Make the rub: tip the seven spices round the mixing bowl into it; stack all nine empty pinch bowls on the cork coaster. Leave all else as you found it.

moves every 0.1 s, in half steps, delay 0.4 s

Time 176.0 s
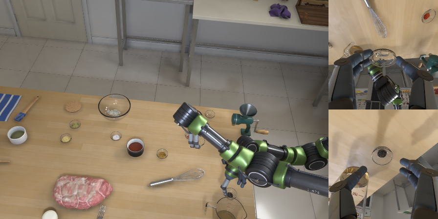C548 R597837436514597478584500554074t500454645i512545646m488545646e688805462 L551784465525597492532500595051t500535645i512469647m488466647e604752409

R500512500
R500526500500502500500t500504500i500496500m500496500
R500542500t500505500i500495500m500495500
R500552500t500505500i500495500m500495500
R498546499t500505500i500495500m500495500
R500536500500500500500t500505500i500495500m500495500
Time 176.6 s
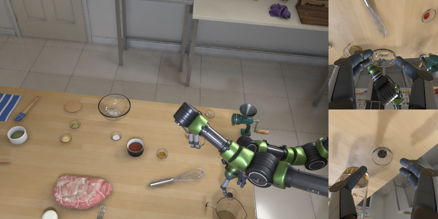C548 R597838437514597478584500554074t500454645i512545646m488545646e688805462 L552784465525597492532500595051t500535645i512469647m488466647e604752409

R500520500t500505500i500495500m500495500
Rt500505500i500495500m500495500
R503502499t500505500i500495500m500495500
Rt500501500i500495500m500495500
Ri500499500m500499500
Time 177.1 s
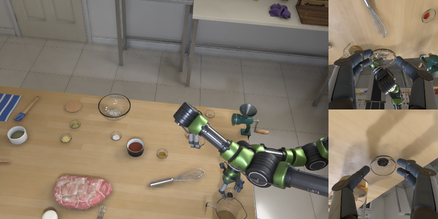C548 R596847437514597478584500554060t500461645i512538647m488538647e689806462 L552784465525597492532500595051t500535645i512469647m488466647e604752409

R503496499t500504500i500498500m500498500
R502486501t500509498i500496499m500496499
R501470503t500511498i500494499m500494499
R500440513502500501500m500493499
R497412528505502504500i500492499m500492499
R494390551509502505500
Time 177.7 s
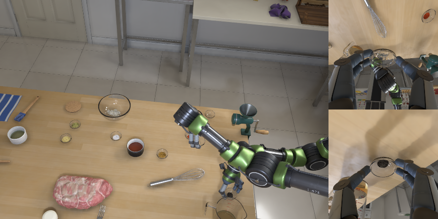C548 R596847437514597478584500554054t500464646i512534647m488535647e689806462 L552784465525597492532500595051t500535645i512469647m488466647e604752409

R492380571512504508500
R490374585514506509500
R490374591515508507500
R490376591513512506500
R489378593511514506500
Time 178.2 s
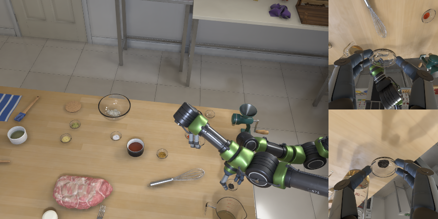C548 R595832442511598481585500553052t500466645i512534647m488535647e687805463 L552784465525597492532500595051t500535645i512469647m488466647e604752409

R488378595510518503500
R486378596510522503500
R481380597508524502500
R475384597506526502500
R466388594502522501500
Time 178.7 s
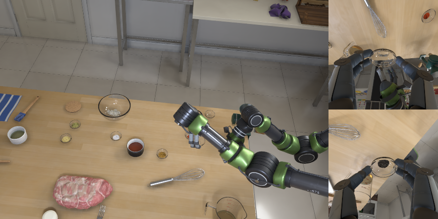C548 R592806462505599489589501546052t500466645i512534647m488535647e678800468 L552784465525597492532500595051t500535645i512469647m488466647e604752409

R457392589
R447396586499502497500
R442402589497492497500
R443414597494484498500
R452428611490480497500
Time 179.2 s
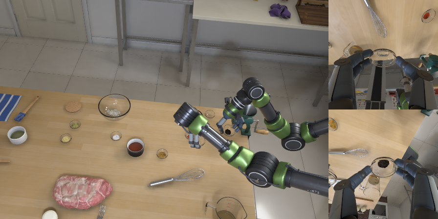C548 R587781483502600492595500530052t500466645i512534647m488535647e663789477 L552784466525597492532500595051t500535645i512469647m488466647e604753409

R468446624487480496500
R484462634483484494500
R498476630483490494500
R505484615485496495500
R507492584489498496500
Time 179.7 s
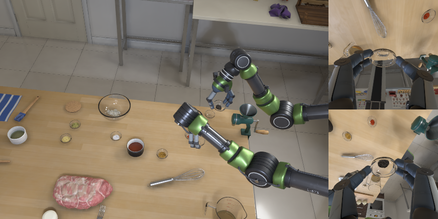C548 R575763504506599489592499538052t500466645i512534647m488535647e648768491 L552784465525597492532500595051t500535645i512469647m488466647e604753409

R506494554492500498500
R504496527
hold
hold
R503498499
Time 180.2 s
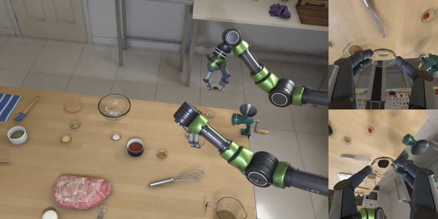C548 R574759528511597478590500544052t500466645i512534647m488535647e647751509 L552784466525597492532500595051t500535645i512469647m488466647e604753409

hold
hold
R503498497
hold
R504498493
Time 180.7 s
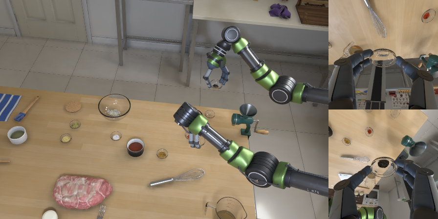C548 R574759530512597477590500544052t500466645i512534647m488535647e648748511 L552784466525597492532500595051t500535645i512469647m488466647e604753409

hold
hold
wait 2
B500499500
B500497502
B500493505
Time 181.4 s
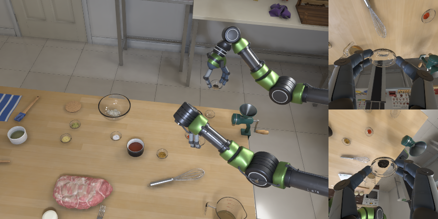C548 R574759530511597477590500544052t500466645i512534647m488535647e648749511 L552784466525597492532500595051t500535645i512469647m488466647e604753409

B499489507
B499485509
B499481511
B499477513
B499474515
B499471517
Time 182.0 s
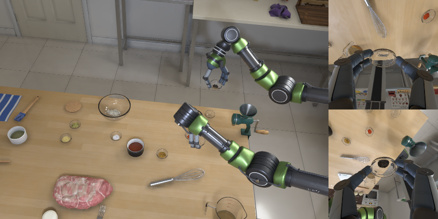C548 R573759530512597477589500545052t500466645i512534647m488535647e648749513 L552784466525597492531500595051t500535645i512469647m488466647e605753410

R503498499 B499468520
B499464522
B499461524
B498458525
B498455527
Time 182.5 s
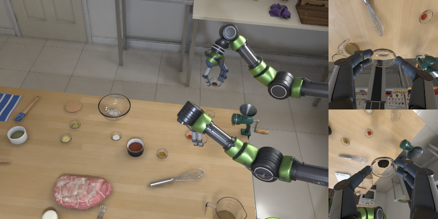C548 R573759534513597478587500549052t500466645i512534647m488535647e648749520 L555784469525597494526500597051t500535645i512469647m488466647e611753416

B499452529
B499449531
B499447532
B499444533
B499442534
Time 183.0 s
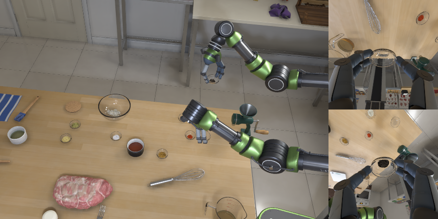C548 R571759540515597479582500557052t500466645i512534647m488535647e646749533 L559784473526597496517500599051t500535645i512469647m488466647e619753426

B498440536
B498439538
B499437538
B499435539
B499434540
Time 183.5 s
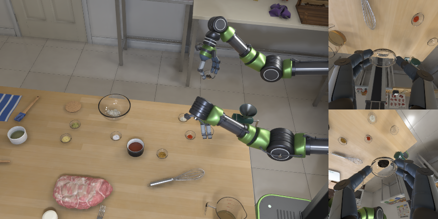C548 R567759548518597481574500567052t500466645i512534647m488535647e643748550 L563784480526597499504500600051t500535645i512469647m488466647e629753440

B499433541
B499432541
B498431541
B498430542
B499430542
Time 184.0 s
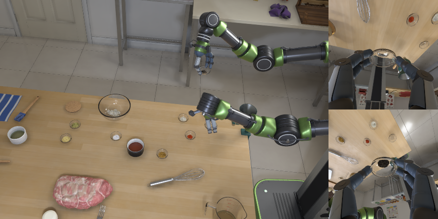C548 R561759556520597484564500577052t500466645i512534647m488535647e636748570 L568784488526597503489500599051t500535645i512469647m488466647e639753459

B499430542
B499431542
B499431542
B499431541
B499432541
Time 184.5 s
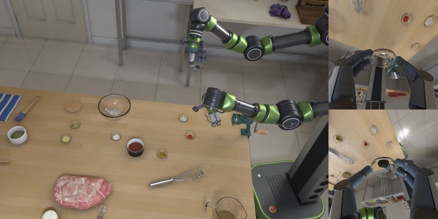C548 R554759564522597487551500586052t500466645i512534647m488535647e625748589 L571784499525597507474500596051t500535645i512469647m488466647e646753481

B499433540
B499434539
B499436539
B499437538
B498439537
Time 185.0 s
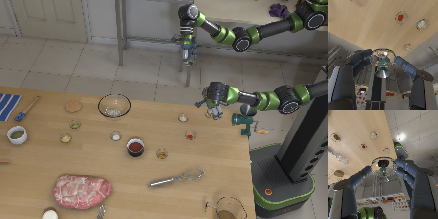C548 R545759571524597491536500593052t500466645i512534647m488535647e612748607 L573784509524597511459500591051t500535645i512469647m488466647e649753503

B498441536
B499443534
B499445533
B499448532
B498450530
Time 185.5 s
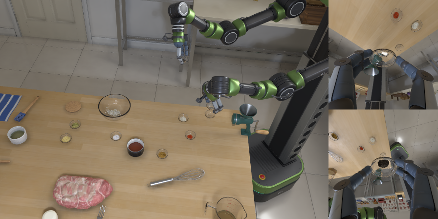C548 R536759576525597494522500598052t500466645i512534647m488535647e597748622 L572784519522597514446500584051t500535645i512469647m488466647e649753524

B498453528
B499456527
B499459525
B499462523
B499465521
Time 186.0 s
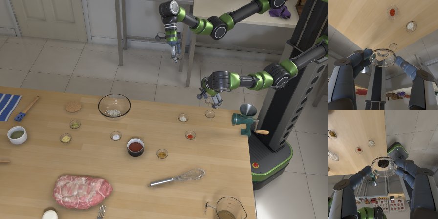C548 R528759579526597498510500600052t500466645i512534647m488535647e582748632 L571784527520597517436500577051t500535645i512469647m488466647e647753542

B499468519
B499472517
B499476515
B499479513
B499482510
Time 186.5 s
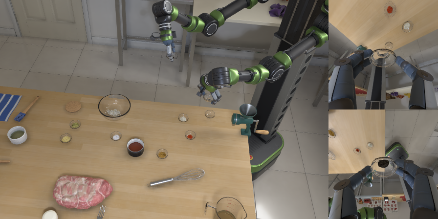C548 R522759581526597500500500600052t500466645i512534647m488535647e571748638 L570784533518597519429500570051t500535645i512469647m488466647e644753554

B499486508
B499490506
B500494504
hold
B501498501
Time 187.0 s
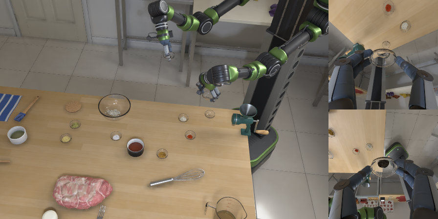C548 R518759581526597501495500600052t500466645i512534647m488535647e564749642 L569784536517597520425500566051t500535645i512469647m488466647e641753562

B503494503
B505489505
B507484507
B509479508
B511475510
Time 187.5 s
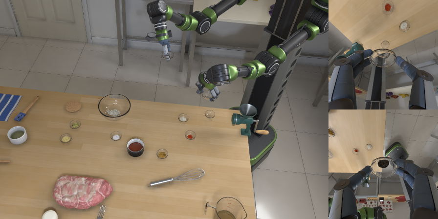C548 R517759581526597502494500600052t500466645i512534647m488535647e562749642 L568784537517597520424500565051t500535645i512469647m488466647e640753564

B513471512
B515467514
B516463516
B518460518
B520456520
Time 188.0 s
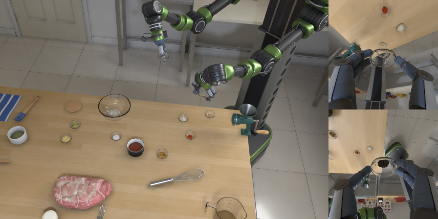C548 R510759580526597503491500600052t500466645i512534647m488535647e554748643 L563784537516597520422500563051t500535645i512469647m488466647e634753566

B522452521
B523449522
B525447523
R501498503 B526444524
B527441525
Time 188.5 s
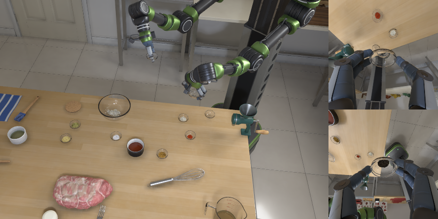C548 R495759577525597504485500599052t500466645i512534647m488535647e534748642 L550784537515597521419500558051t500535645i512469647m488466647e619753571

B528439526
B529438527
B530436528
B530435529
B531434529
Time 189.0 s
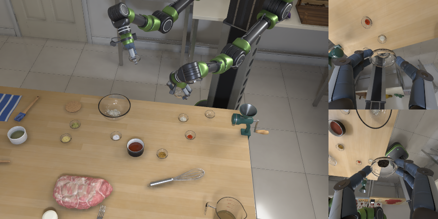C548 R473759572525597507476500597052t500466645i512534647m488535647e506748640 L531784537513597523414500551051t500535645i512469647m488466647e597753577

B531433529
B531432529
B531433529
B531433529
B531434529
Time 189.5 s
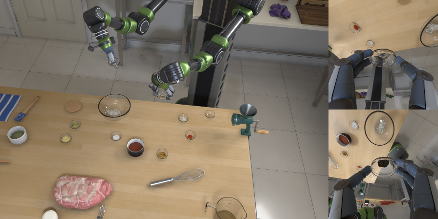C548 R448759562524597509465500594052t500466645i512534647m488535647e474748634 L510784534510597524409500541051t500535645i512469647m488466647e571753580

B531435529
B530436528
Rt500508499i500492498m500491498 B529437527
B528439526
B527442525
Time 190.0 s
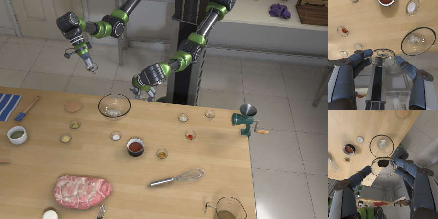C548 R422759550523597512455500589052t500466645i512534647m488535647e441748624 L487784529508597525405500531051t500535645i512469647m488466647e543753582

B525444524
B524446523
B523449522
B522453521
B520456519
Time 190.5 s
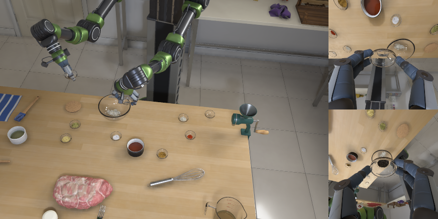C548 R401759536522597514446500584052t500465645i512533646m488534646e411749611 L467784521505597525402500521051t500535645i512469647m488466647e518753580

B519459518
B517463516
B515467514
B513472512
B511476511
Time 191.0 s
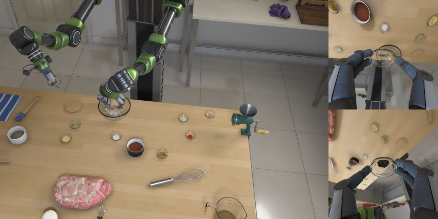C548 R384759523521597516440500580052t500465645i512533646m488534646e389749599 L452784514503597526401500513051t500535645i512469647m488466647e497753577

B509480509
B507484507
B505489505
B502494503
hold
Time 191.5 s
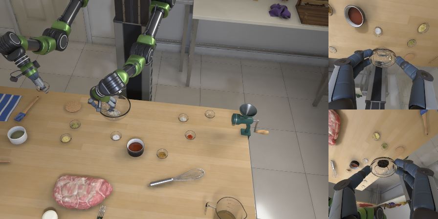C548 R375759514520597517435500576052t500465645i512533646m488534646e375749590 L443784509502597526400500507051t500535645i512469647m488466647e485753574

hold
hold
hold
hold
L486512518
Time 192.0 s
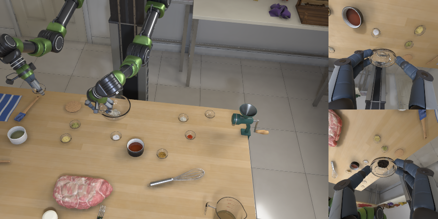C548 R372759512520597517434500575052t500465645i512533646m488534646e371749588 L440784507501597526400500506051t500535645i512469647m488466647e481753573

L471526537500502500500
L450548564500504500500
L433562585500504500500
L420574598500504500500
L414580603500506500500
